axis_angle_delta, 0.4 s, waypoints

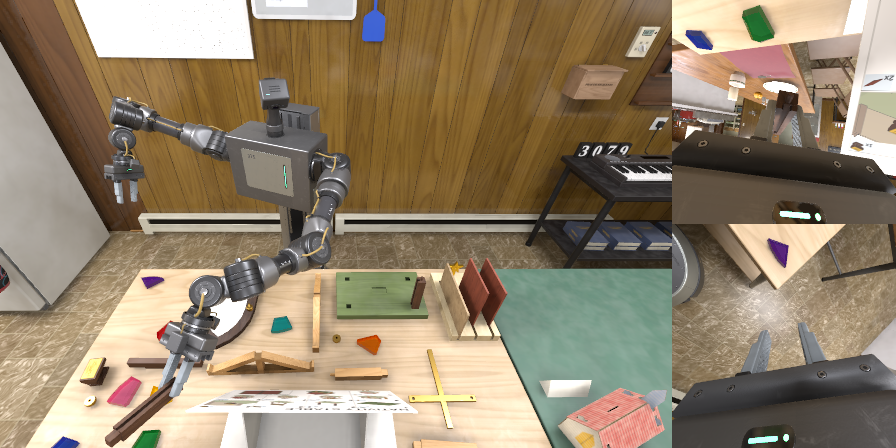R 438 -399 251, 40 8 -91, 92 -5 40, 39. L 869 206 198, 80 0 -60, 5 100 7, 23. Base. Camera 1025 637 882, -73 -29 -62, -38 93 1

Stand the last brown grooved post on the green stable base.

right position: 0.0 0.0 0.0; rotation: 0.41 -0.63 -0.66 0.2
left position: -0.9 1.8 5.9; rotation: 0.45 -0.63 -0.63 26.0; gripper: 0.0
base: 0.0 0.0 -0.1
